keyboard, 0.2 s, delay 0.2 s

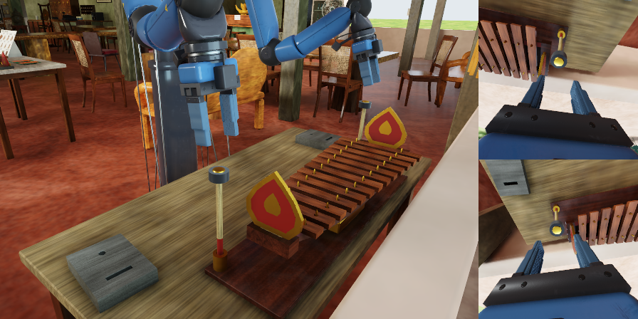R -37 198 571, 12 99 -10, 65 0 76, 60. L 418 198 1093, 26 94 -21, 64 0 76, 52. Base. Camera 503, 0 40 92, 100 -1 0

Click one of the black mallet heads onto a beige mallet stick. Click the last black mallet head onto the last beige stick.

R> r10 w2 z10 L> d2 r10 s1 z18
